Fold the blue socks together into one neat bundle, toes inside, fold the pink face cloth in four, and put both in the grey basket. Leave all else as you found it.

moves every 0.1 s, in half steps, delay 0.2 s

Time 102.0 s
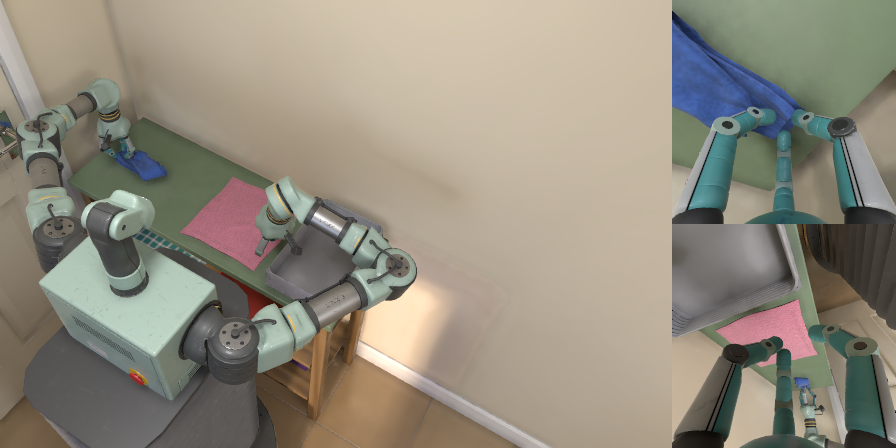C552 R478803476480595524402483486024t500490647i534520647m491505646e546762424 L358840579500600500413500451019t500517647i516491646m485491647e337765513

Lt500495500i496501501m504503500
Lt500495500i496502500m505503500
L499504495t500495500i496502500m505502500
Lt500495500i496502501m505502500
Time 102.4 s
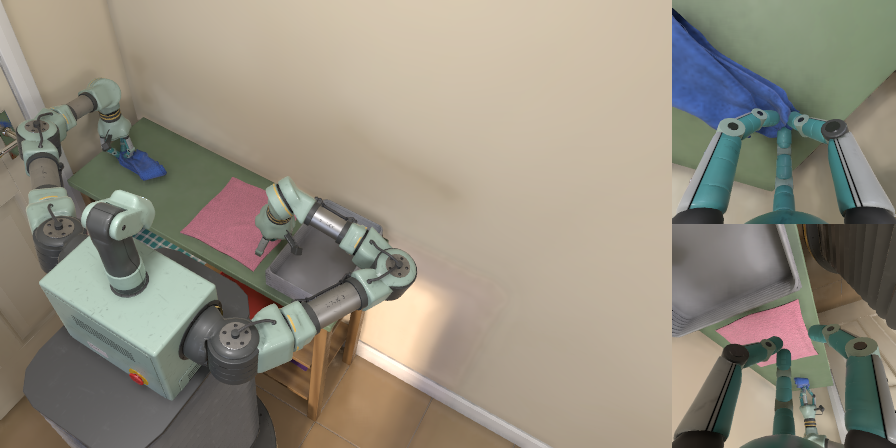C552 R478803476480595524402483486024t500490647i534520647m491505646e546762424 L358840579500600500413500451009t500511647i513493646m489494647e338765513

L500504496t500494499i500499500m505503499
Lt500498499m506503499
Lm505503499
L500506496t500493497i493504498m508505496
Lt500489494i488507494m512507492
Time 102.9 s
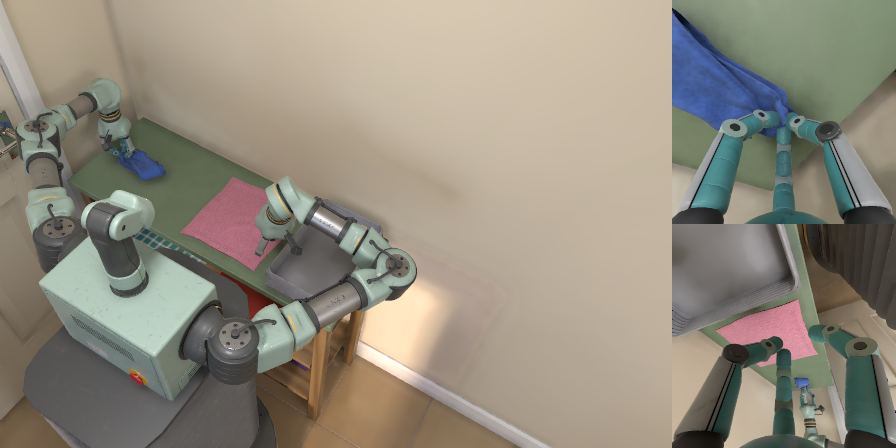C552 R478803476480595524402483486024t500490647i534520647m491505646e546762424 L358840579500600501413500451005t500509648i512493646m492495648e337765513

Lt500486493i484509492m516509489
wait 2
L501492494
L506480494
L513460489
L524440482500502500500
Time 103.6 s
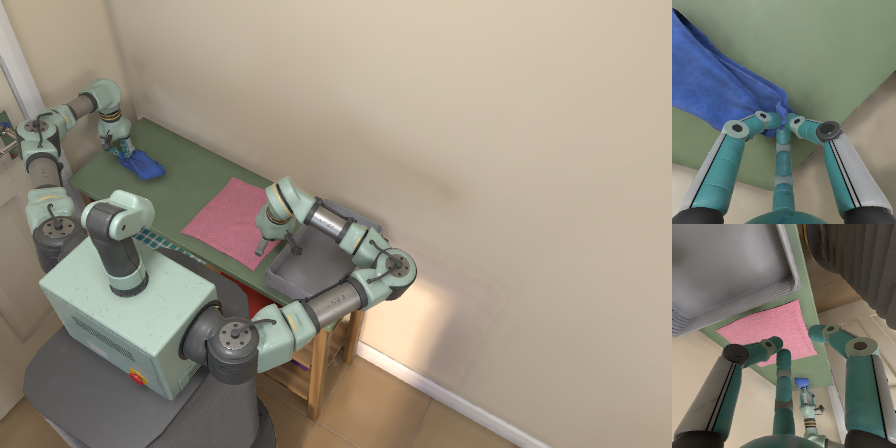C552 R478803476480595524402483486024t500490647i534520647m491505646e546762424 L358840579500600501413500451002t500508647i509494646m493495648e337765513

L538424471500504500500
L550420462500506500500e488458497
L564432454498506499500
L575452446498508499500
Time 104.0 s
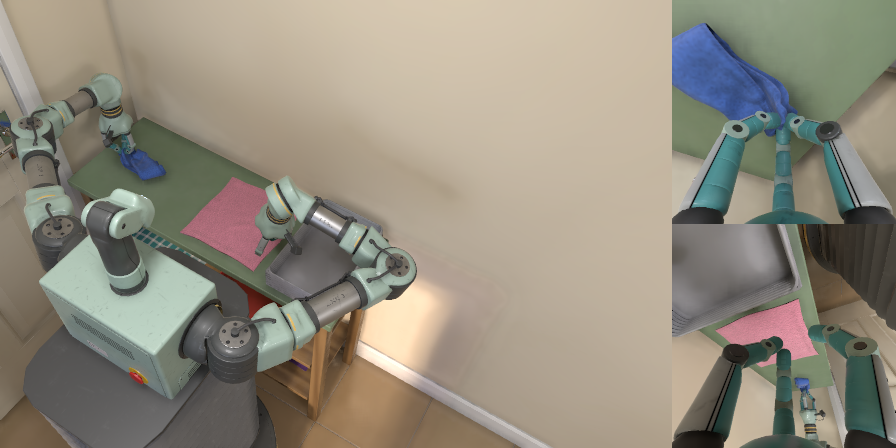C552 R478803476480595524402483486024t500490647i534520647m491505646e546762424 L361833577500600500412500452002t500508647i509494646m493495648e335762512

L580482442498508499500
L580508442498510499500
L569524448498508499500
L560532456498508499500
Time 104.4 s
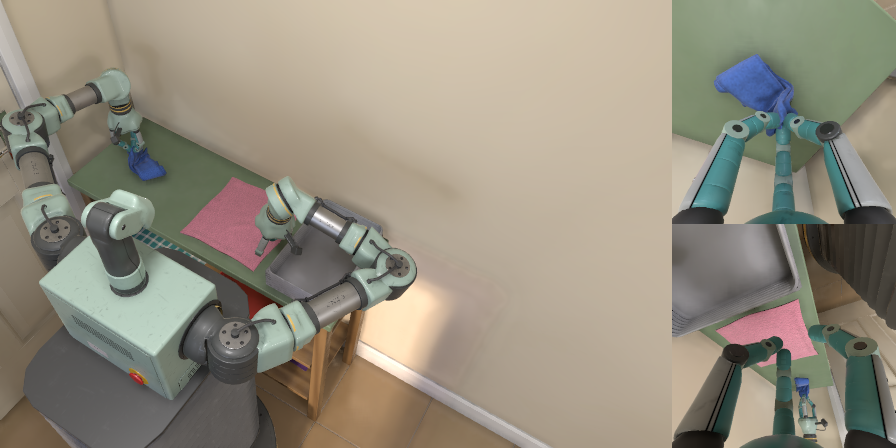C552 R478803476480595524402483486024t500490647i534520647m491505646e546762424 L372825570500600500410500455002t500508647i509494646m493495648e333756511

L545530466
L536526474500504500500
L522516482
hold
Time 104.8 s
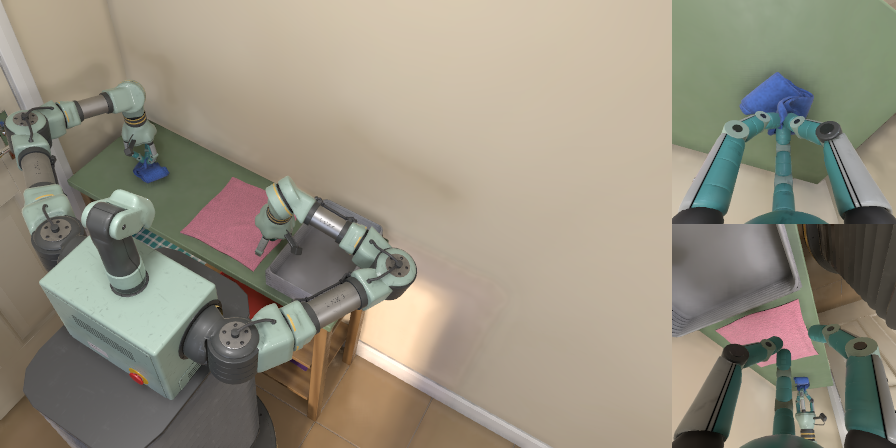C552 R478803476480595524402483486024t500490647i534520647m491505646e546762424 L382829563500600499409500459002t500508647i509494646m493495648e334758512

hold
hold
hold
hold
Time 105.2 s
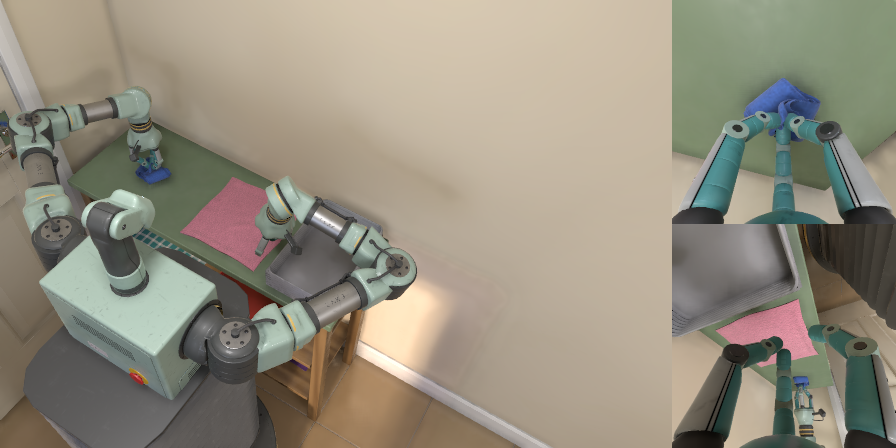C552 R478803476480595524402483486024t500490647i534520647m491505646e546762424 L385832561500600499408500460002t500508647i509494646m493495648e335759512

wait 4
Lt500490494i490506494m512508492
Lt500504499i503499500m497499500
hold
Li503499500m497499500
Lt500504500i503499500m497498500
Lt500504500i503498500m497498500
Li503498500m497498500
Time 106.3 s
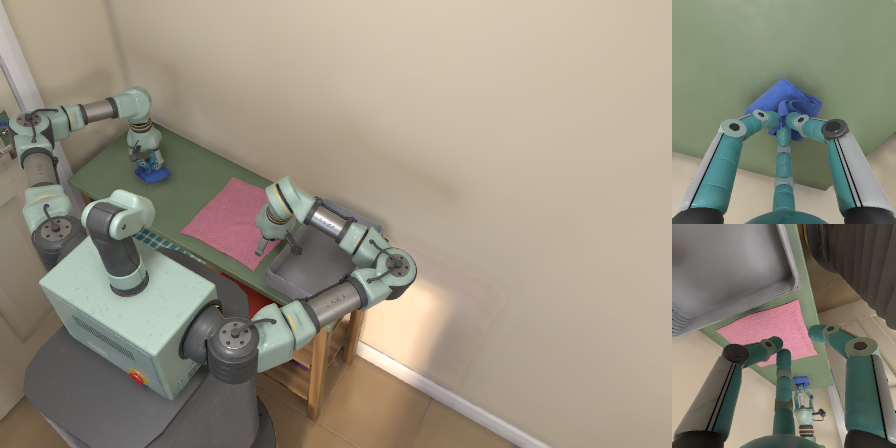C552 R478803476480595524402483486024t500490647i534520647m491505646e546762424 L385832561500600499408500460008t500512646i512493646m490494647e335759512

Lt500504500i503498500m497498500
Lt500505500i503498500m497498500
Lt500505500i504498500m497498500
Lt500506500i504498500m497498499
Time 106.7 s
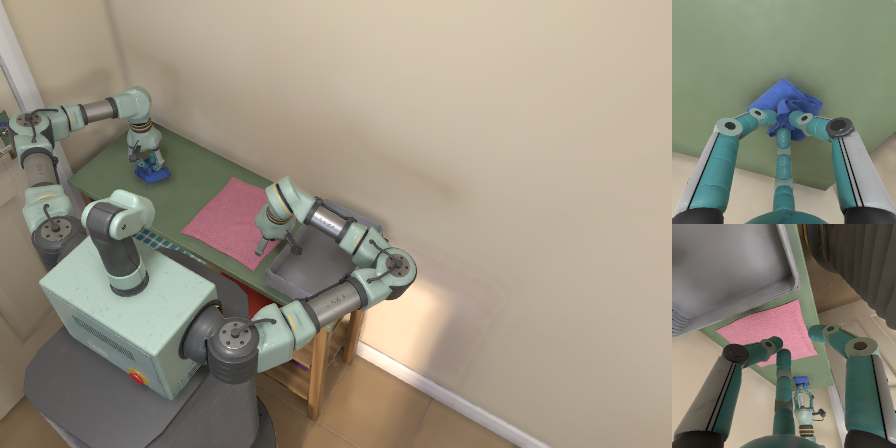C552 R478803476480595524402483486024t500490647i534520647m491505646e546762424 L385832561500600499408500460016t500516646i515491646m487492647e335759512

Lt500506500i504498500m497498499
Li504498500m497498499
Lm496498500
Lm495498501
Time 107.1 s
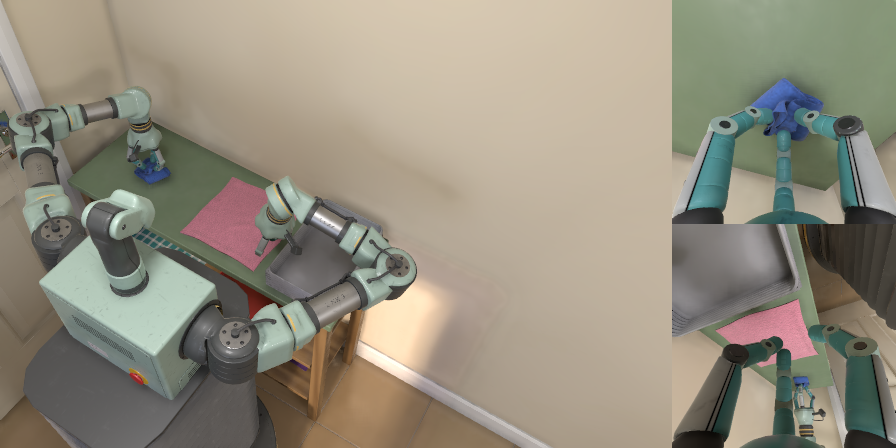C552 R478803476480595524402483486024t500490647i534520647m491505646e546762424 L385832561500600499408500460026t500523646i519489646m484490646e335759512

Lm496498501
Li499500500m499499500
R496500500499502497500 L508496491t500498500i497502499m504502499
R491504504497504494500 L518494485t500494498i491505497m510506496
R482508508494506490500 L526486478t500490496i487508494m514508493
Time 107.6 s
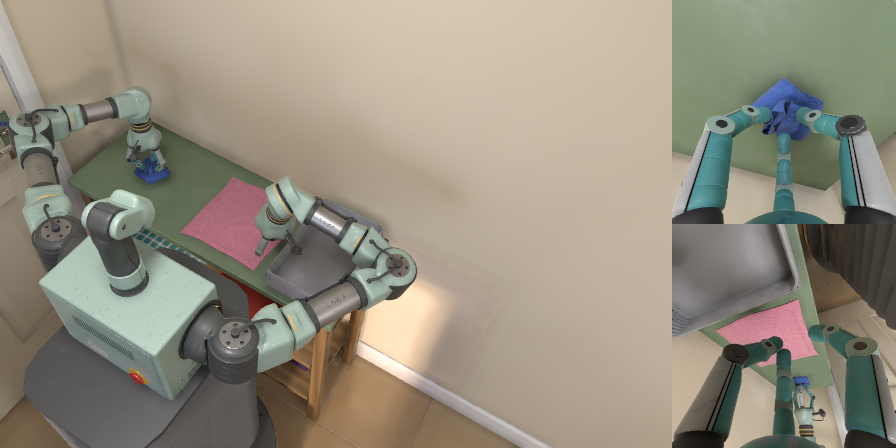C552 R478803476480595524402483486024t500490647i534520647m491505646e546762424 L385832561500600499408500460032t500524646i521488646m480488647e335759512

R476514509491506488500 L530476476t500491497m511507495
R471528514489508487500 L529462473500502500500t500496499i495503498m505503498
R468542516488510484500 L530452469500508500500t500501501i502499502m498499502
R470546515489510487500 L531458458502522501500t500507504i510494506m488493506
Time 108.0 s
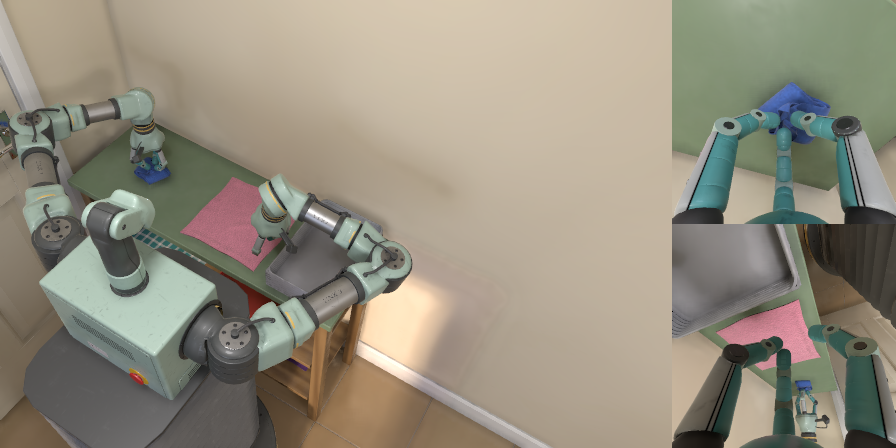C552 R476804477485596522401487489024t500490647i534520647m491505646e543761429 L388831559500600499408500460008t500516643i510494642m492495641e336758513

R478538510493508489500 L534470448503540499500t500508503i510494505m488493505
R485528505495506493500 L537488436504554500500
R489524503497504494500 L541498429504564500500m495497501
R492524502496502495500 L544504424504566500500
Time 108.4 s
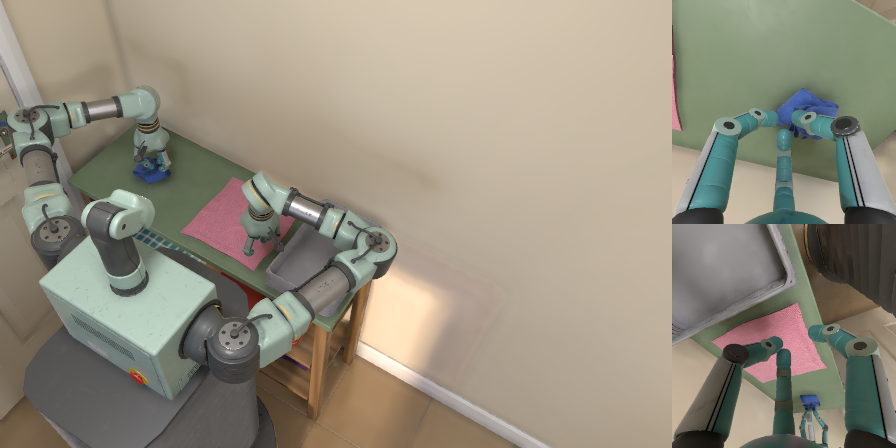C552 R471811480493598516400494494024t500490647i534520647m491505646e536761437 L393825553500600500405500469021t500520646i516491646m485491645e336756513

R492526502496502495500 L545508422503566502500
R492526502496502495500 L544508424503566502500
R489528503496504495500 L544508424503566502500
R489530503 L544506424504566500500
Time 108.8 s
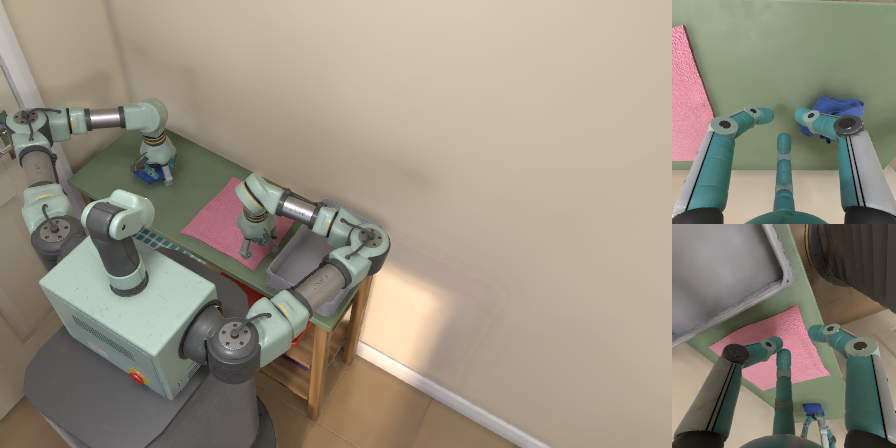C552 R470815481497599514400497496024t500490647i534520647m491505646e533763440 L399825542500600503400500503029t500523646i519489647m480489646e335757512

R489530503498504496500 L544506424503566499500
R492532502497504494500 L546506425503566499500e530506512
R491532504 L546508425504566500500
R491532504497502494500 L544508424504566500500
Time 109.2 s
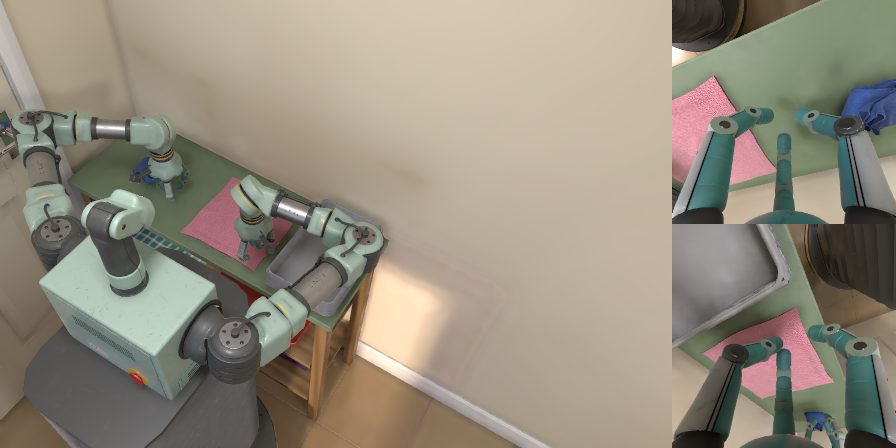C552 R468820481499599512400499498024t500490647i534520647m491505646e531765442 L406827531500600505408498538029t500523646i519489647m480489646e337759513

R491532504496502495500 L544508424504566500500
R489530503496502495500 L541508424504564500500
R491528504498504496500 L541506429504562500500
R493522500 L532504445503546499500
